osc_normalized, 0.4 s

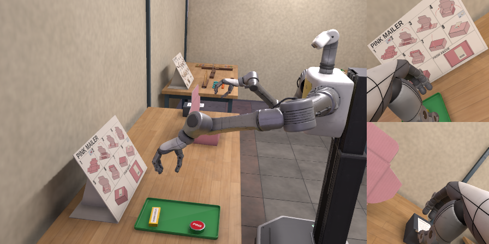R 593 -430 193, 53 0 -85, 85 0 53, 32, tips 15 27 134, 25 75 135, 7 75 136, -11 75 132. L 669 545 150, 0 -1 -100, -99 -16 1, 46, tips 14 -20 134, 25 -82 135, 6 -82 135, -11 -83 131. Base. Camera 376 1650 784, 20 -91 -36, -97 -22 3

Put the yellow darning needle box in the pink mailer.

[0.000, 0.000, 0.000, 0.000, 0.000, 0.000, 0.39, 0.000, 0.000, 0.000, 0.000, 0.000, 0.000, 0.000, 0.000, 0.000, 0.000, 0.000, 0.000, 0.097, 0.562, -0.126, 0.007, 0.001, 0.021, 0.11, 0.000, 0.000, 0.000, 0.000, 0.000, 0.000, 0.000, 0.000, 0.000, 0.000, 0.000, 0.000, 0.000, 0.000, 0.000]
